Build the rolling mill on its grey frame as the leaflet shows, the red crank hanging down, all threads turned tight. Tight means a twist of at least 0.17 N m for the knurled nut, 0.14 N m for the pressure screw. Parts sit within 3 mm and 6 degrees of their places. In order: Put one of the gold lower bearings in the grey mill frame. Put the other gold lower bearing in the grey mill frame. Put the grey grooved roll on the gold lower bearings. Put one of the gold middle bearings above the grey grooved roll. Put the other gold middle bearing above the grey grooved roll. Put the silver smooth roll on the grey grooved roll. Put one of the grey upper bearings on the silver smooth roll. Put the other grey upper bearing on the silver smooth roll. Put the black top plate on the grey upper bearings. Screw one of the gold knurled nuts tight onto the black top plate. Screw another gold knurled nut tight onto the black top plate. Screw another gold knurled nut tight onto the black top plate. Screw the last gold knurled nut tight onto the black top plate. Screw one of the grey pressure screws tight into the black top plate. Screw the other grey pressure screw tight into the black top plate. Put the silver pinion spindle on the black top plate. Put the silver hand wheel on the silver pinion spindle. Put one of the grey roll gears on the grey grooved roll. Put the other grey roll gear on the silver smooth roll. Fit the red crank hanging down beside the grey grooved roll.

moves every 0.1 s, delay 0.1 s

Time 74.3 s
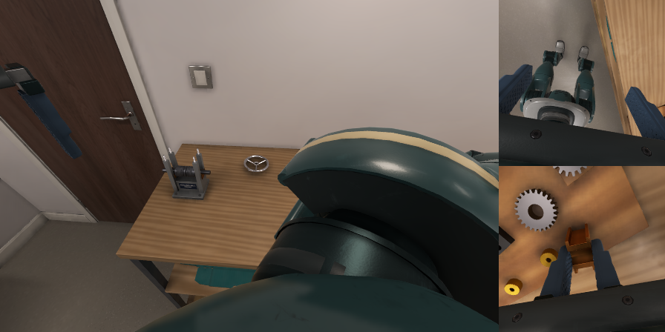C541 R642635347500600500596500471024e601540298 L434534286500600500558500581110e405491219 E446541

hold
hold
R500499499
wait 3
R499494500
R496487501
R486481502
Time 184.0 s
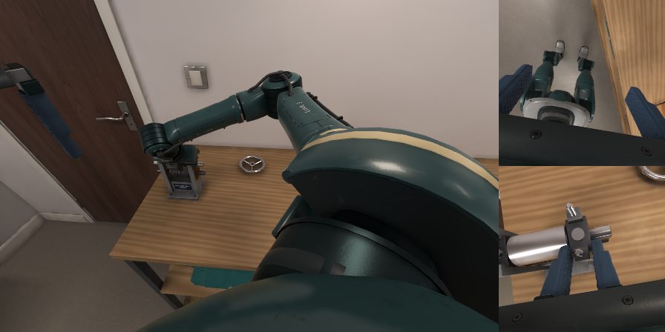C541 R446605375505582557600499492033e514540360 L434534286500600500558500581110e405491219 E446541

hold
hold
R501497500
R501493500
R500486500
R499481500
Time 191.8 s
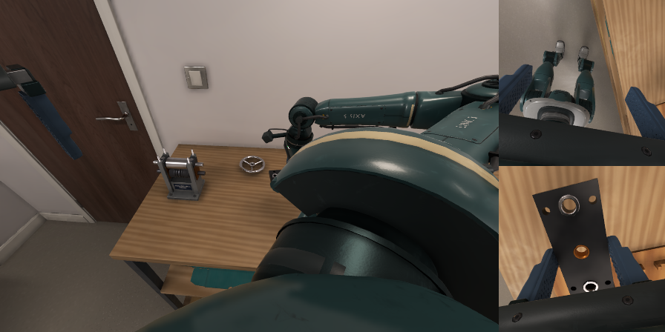C541 R522605361501600500494500600058e587534328 L434534286500600500558500581110e405491219 E446541

R437484500500503501500e462512544
R437484499500502501500e456514542
R437483500500502501500
R437483499500503500500
R437483500500503500500
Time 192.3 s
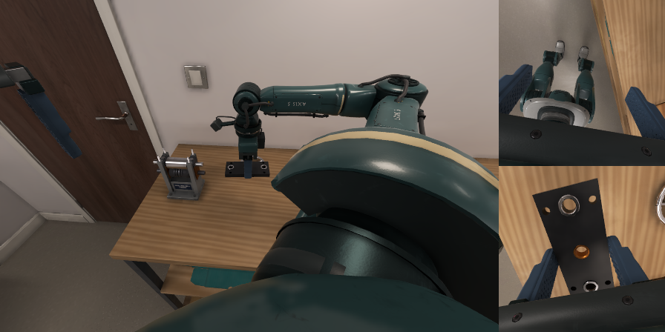C541 R488597361501600500499500600058e562541351 L434534286500600500558500581110e405491219 E446541

R437484500500502501500e440505525
R437486499500502501500e439500519
R437489499501502501500
R436492500500502500500
R436495500500502500500
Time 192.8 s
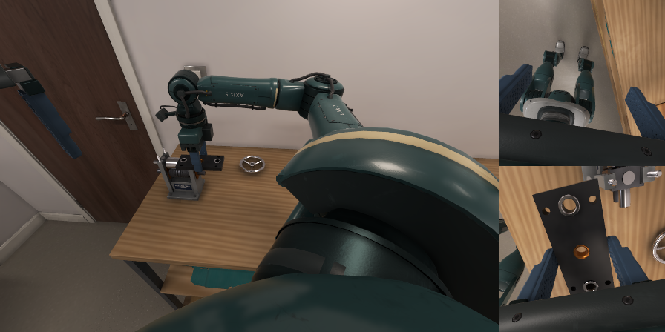C541 R453591362501600500504500600058e528542360 L434534286500600500558500581110e405491219 E446541

R438497500500502501500
R446500500501502501500
R456501500501502501500
R471501500
R484501501
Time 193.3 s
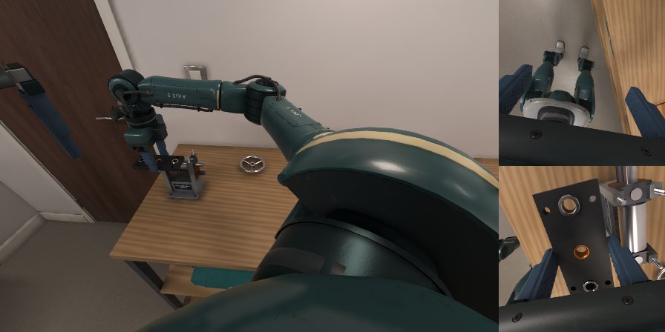C541 R427592361500600500507500600058e502543356 L434534286500600500558500581110e405491219 E446541

R494500501
hold
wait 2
R500498500
R501498502
R503498505
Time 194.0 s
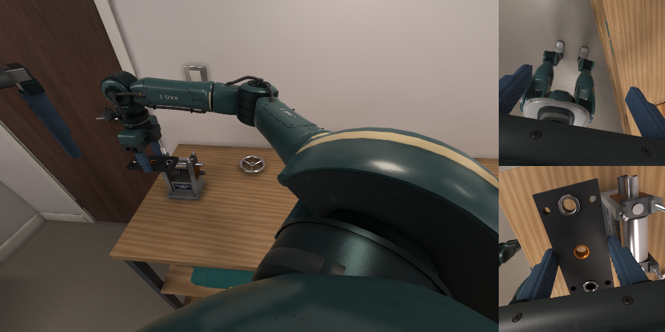C541 R425592362500600500507500600058e500543356 L434534286500600500558500581110e405491219 E446541

R506498511
R508499517
R511499521
R513499525
R513499526
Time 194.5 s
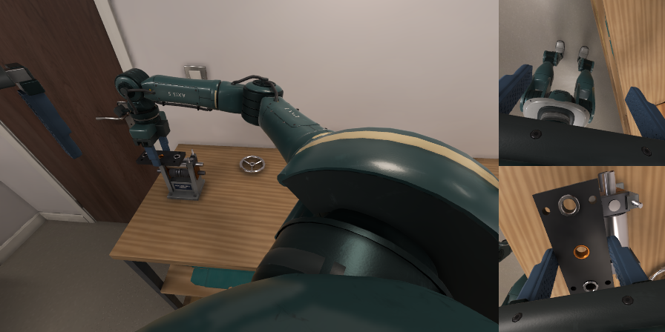C541 R430593372500600500507500600058e504543357 L434534286500600500558500581110e405491219 E446541

R512499523499500500500
R510499518
R506498513
R503498507
hold
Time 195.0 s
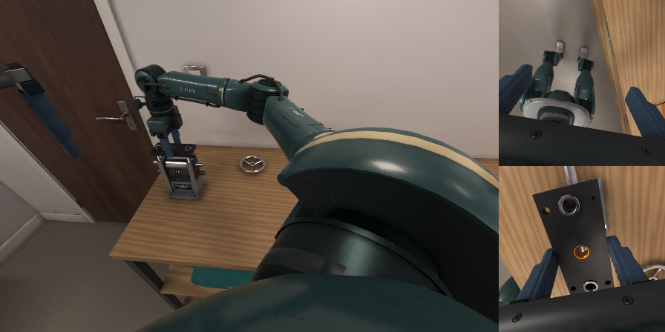C541 R434593381500600499507501600058e506543358 L434534286500600500558500581110e405491219 E446541

hold
hold
hold
hold
R500497499
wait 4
R501498500
R501500500
R501502499
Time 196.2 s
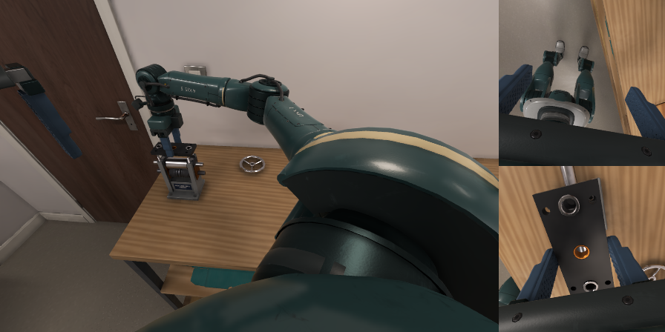C541 R434594381500600499507501600058e506543358 L434534286500600500558500581110e405491219 E446541

R500503499
R500503500
R500503500500501500500
R500503500
R501504500
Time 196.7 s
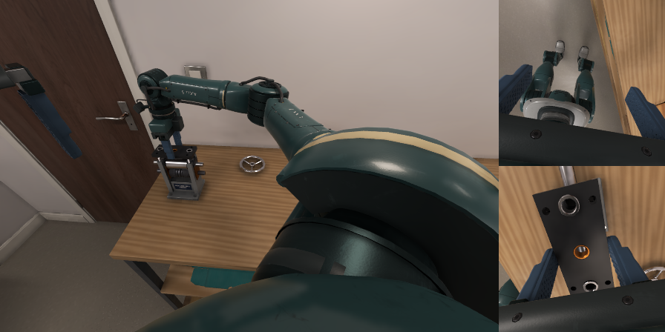C541 R434596380500600499508501600058e506544358 L434534286500600500558500581110e405491219 E446541

R501504500
R500503500
R500502500
R500503500
R500503500
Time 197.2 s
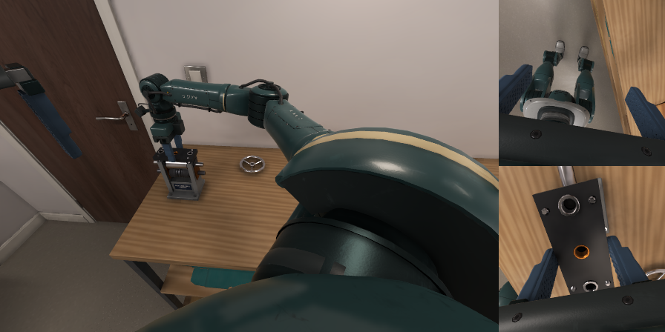C541 R434599380500600499508501600058e506546358 L434534286500600500558500581110e405491219 E446541

R501503500501500500500
R501504500
R500504500
R500497500
hold
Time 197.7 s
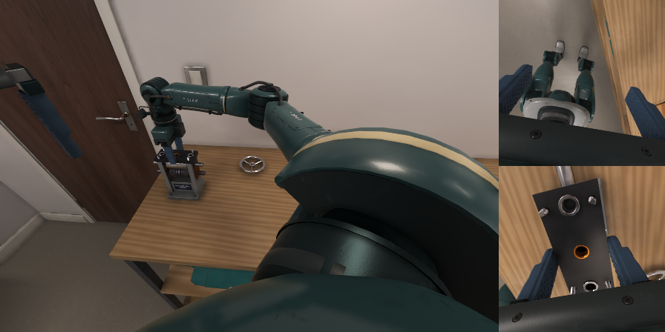C541 R434601381500600500508500600058e506546358 L434534286500600500558500581110e405491219 E446541

hold
hold
hold
hold
R500499500500500500510
hold
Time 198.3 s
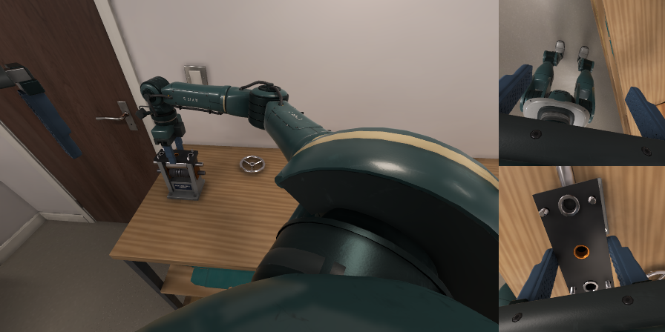C541 R434601380500600500507500600059e506546358 L434534286500600500558500581110e405491219 E446541

hold
hold
R500500500
R500495499
R500489499
R500486500
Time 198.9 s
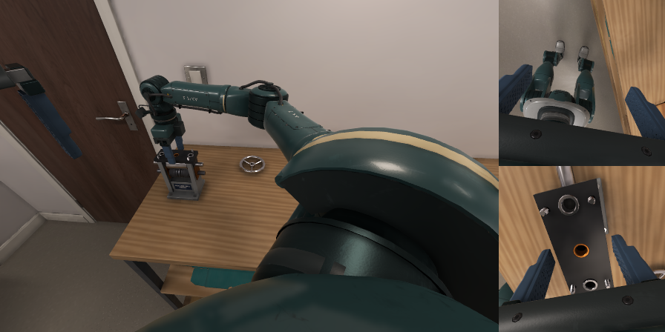C541 R434599380500600500507500600068e506545358 L434534286500600500558500581110e405491219 E446541

R500485501
R500487500
R500491500
R500496500
R500499500
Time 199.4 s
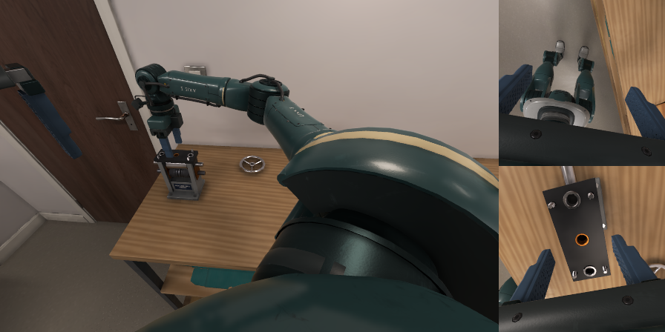C541 R434592381500600500508500600068e506543358 L434534286500600500558500581110e405491219 E446541

hold
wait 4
R500500501
hold
hold
hold
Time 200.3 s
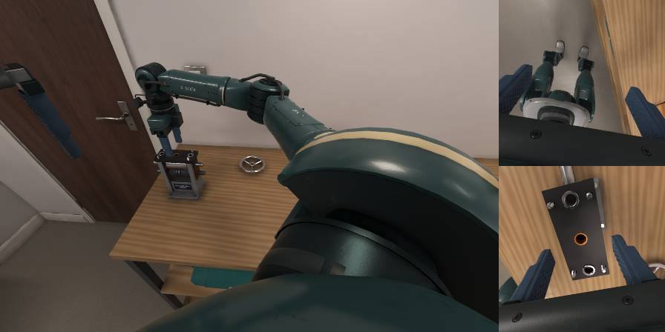C541 R434592381500600500508500600068e506543358 L434534286500600500558500581110e405491219 E446541

R508500498500499500496
R518499497500498500492
R532499496500496500500
R544500495500494500496
R554503493500493500500
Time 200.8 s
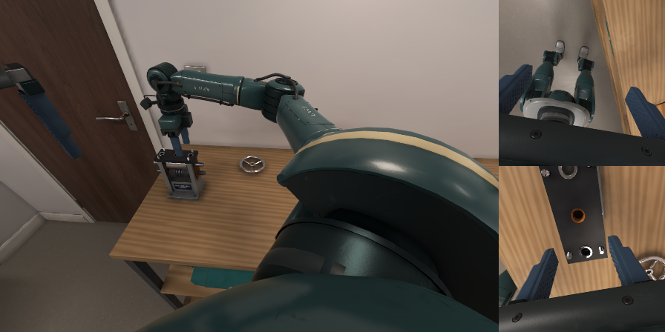C541 R447592379500600500502500600056e520543360 L434534286500600500558500581110e405491219 E446541

R561507492499492500496
R563510492499491500500
R563513492500492500496
R563514492500492500500
R564515492499491499496
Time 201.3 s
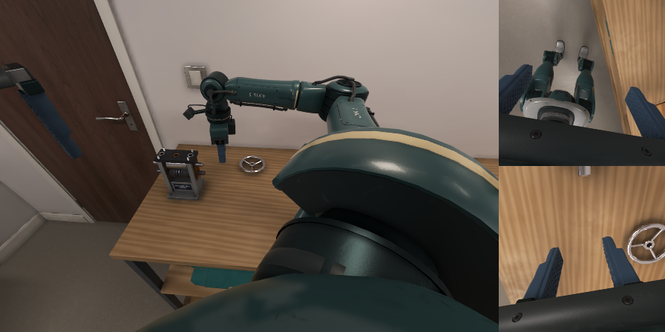C541 R481598375499600500486500599048e554542355 L434534286500600500558500581110e405491219 E446541

R563515492499491499500
R562514492500492500496
R563514492500492500500
R563514492500492499500e542488462
R563514492500492499500
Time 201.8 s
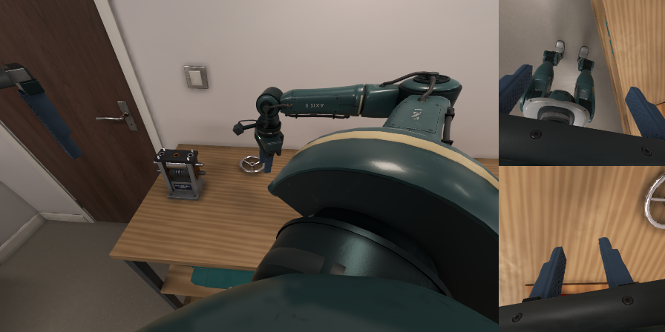C541 R515606370500600500471500596040e581535336 L434534286500600500558500581110e405491219 E446541

R562515492500492500497
R563515492500492500500
R563514492500492500500e522488460
R563514492500492499500e518491462
R562514492500491499500e515493464
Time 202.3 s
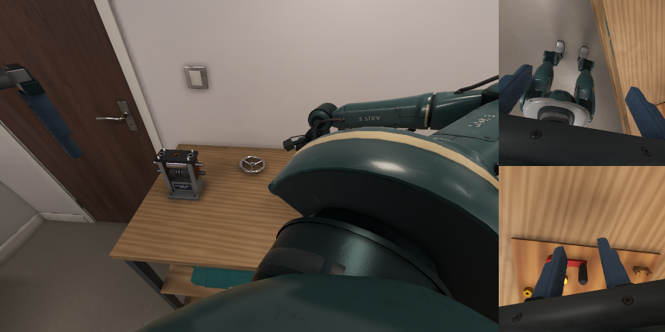C541 R550614366500600500457500590037e595528314 L434534286500600500558500581110e405491219 E446541

R561515493500491500500e511494469
R557516493500492500497e508497475
R546519494500494499497e505503485
R533523496500496499500e503507494
R518525498500497499500e501509502
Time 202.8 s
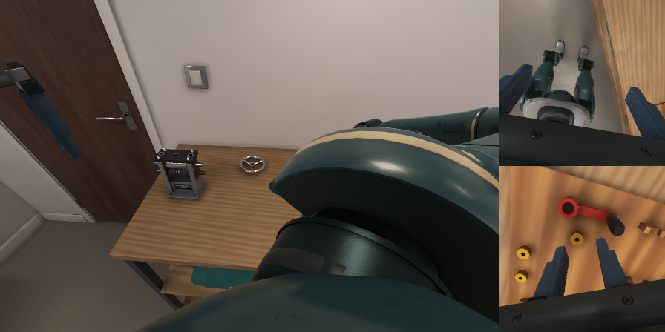C541 R577624362500600500446500584034e599528303 L434534286500600500558500581110e405491219 E446541

R507524500
R502518500
R501511500
R500506500
hold
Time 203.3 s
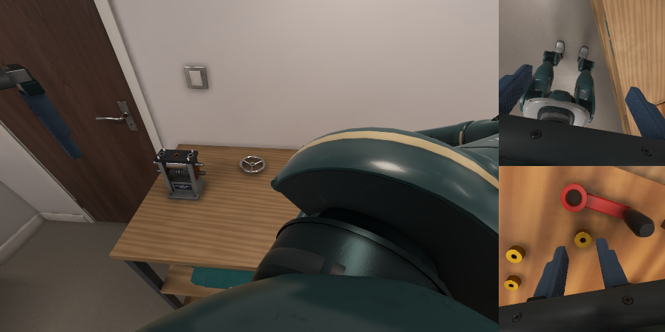C541 R579632362500600500444500583034e599532306 L434534286500600500558500581110e405491219 E446541

hold
hold
R500502500
R500504500
R500507500
R500510501
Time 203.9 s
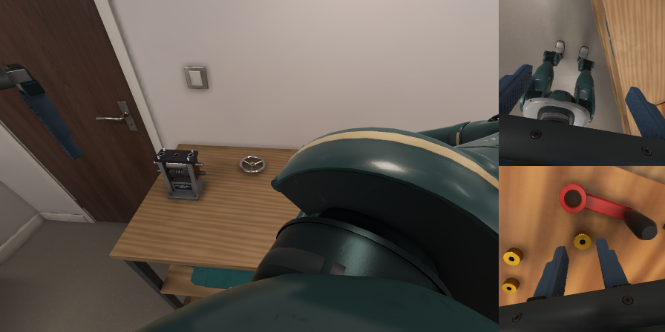C541 R579634362500600500444500583034e598532307 L434534286500600500558500581110e405491219 E446541

R499511501500499501500
R499511501
R500508500
R500505500
hold
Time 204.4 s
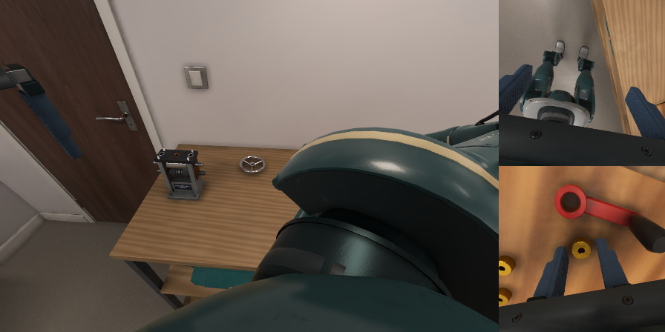C541 R579639362499600500444500583034e598534309 L434534286500600500558500581110e405491219 E446541

hold
R500500500500500500474
hold
hold
hold
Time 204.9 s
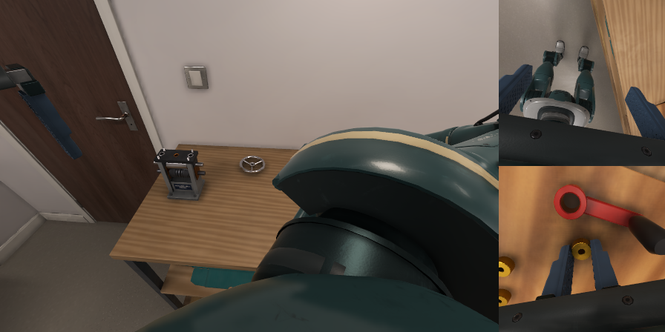C541 R579639362499600500444500583021e598534309 L434534286500600500558500581110e405491219 E446541

hold
hold
R500494500
R500487500e503498491
R496477500
R490469501500499500500
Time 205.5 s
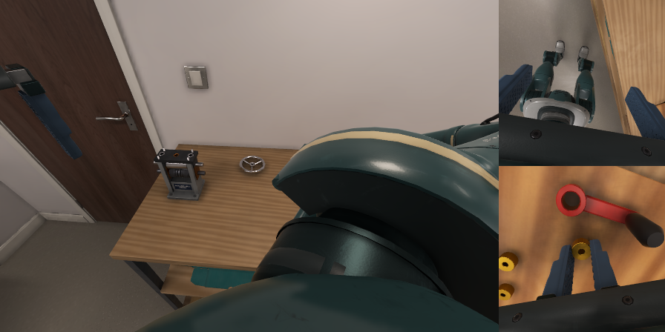C541 R578634362499600500444500583021e598533306 L434534286500600500558500581110e405491219 E446541

R478465503500496500500
R467465505500494500500
R454470507500493500500e495496512
R445477509500491500500e493504521
R440481510500490500500
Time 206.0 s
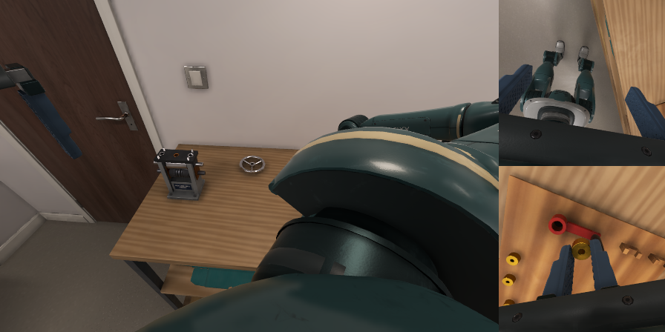C541 R558617366500600500434500575021e597528310 L434534286500600500558500581110e405491219 E446541

R439483510500490500500
R438485510500490500500
R438485510500490501500e479514538
R438485510499490501500
R438484510500490500500
